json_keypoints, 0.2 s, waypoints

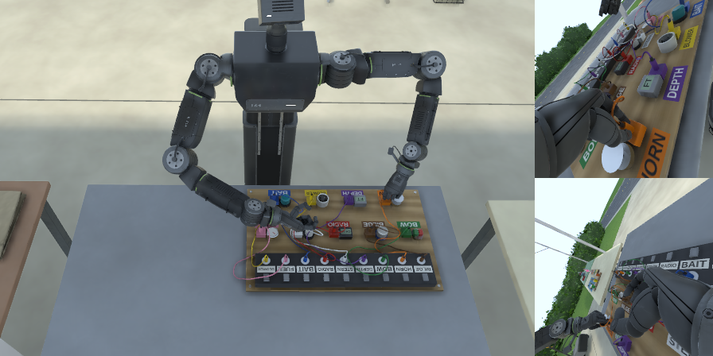R 453 116 190, -52 85 4, 77 49 -42, 13, tips 14 21 90, 14 57 92, 5 37 62, -8 34 55, -18 33 50. L 297 412 48, -2 -4 -100, -81 59 -1, 1, tips 7 -29 104, 13 -47 105, 5 -38 52, -9 -36 47, -18 -35 43. Base. Camera 1261 -97 1436, -61 4 -79, 4 100 3
{"right": {"points": [514.9, 13.0, 184.5, 440.3, 107.6, 196.7, 465.4, 123.5, 182.9], "thumb": [14.3, 21.4, 90.2], "index": [14.5, 57.0, 91.5], "middle": [5.4, 36.6, 62.4], "ring": [-8.1, 33.5, 55.5], "little": [-18.3, 32.6, 49.6]}, "left": {"points": [299.5, 417.4, 168.3, 289.0, 418.4, 48.3, 305.8, 406.1, 48.5], "thumb": [7.3, -29.2, 103.7], "index": [13.4, -47.1, 105.5], "middle": [5.3, -38.2, 52.3], "ring": [-8.8, -36.2, 46.8], "little": [-18.1, -34.6, 42.6]}, "base": [0.0, 0.0, 0.000]}

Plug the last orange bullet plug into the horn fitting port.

{"right": {"points": [515.8, 14.2, 184.4, 440.9, 108.8, 196.5, 466.4, 124.9, 182.5], "thumb": [14.4, 21.4, 90.2], "index": [14.5, 57.0, 91.6], "middle": [5.4, 36.6, 62.5], "ring": [-8.2, 34.2, 54.7], "little": [-18.0, 32.5, 49.0]}, "left": {"points": [299.6, 418.4, 166.0, 288.8, 418.9, 46.0, 305.0, 407.1, 46.2], "thumb": [14.3, -47.2, 97.8], "index": [16.4, -29.1, 97.5], "middle": [5.3, -38.3, 52.3], "ring": [-9.0, -36.4, 46.5], "little": [-17.6, -33.9, 43.5]}, "base": [-0.1, 0.0, 0.000]}
